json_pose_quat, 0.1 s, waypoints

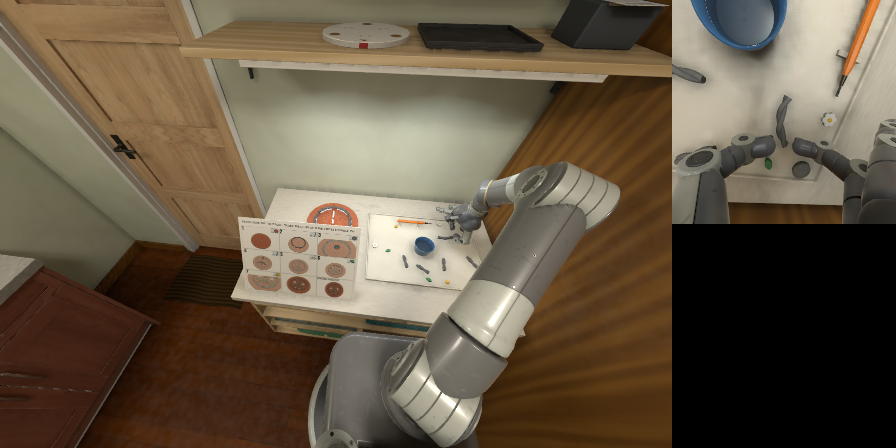R 660 -292 914, 15 3 -99, 97 19 16, 19, tips 0 -22 158, 30 122 159, 0 20 160, -30 125 157. Base. Camera 16 164 1702, 63 6 -77, 10 -100 0
{"arm": {"position": [0.660, -0.292, 0.914], "rotation": [0.049, 0.633, 0.771, 0.062], "gripper": 0.019, "thumb": [0.000, -0.022, 0.158], "index": [0.030, 0.122, 0.159], "middle": [0.000, 0.020, 0.160], "ring": [-0.030, 0.125, 0.157]}, "base": [0.000, 0.000, 0.000]}

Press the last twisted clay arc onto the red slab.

{"arm": {"position": [0.660, -0.286, 0.903], "thumb": [0.000, -0.023, 0.158], "index": [0.030, 0.126, 0.156], "middle": [0.000, 0.020, 0.161], "ring": [-0.030, 0.125, 0.156]}}
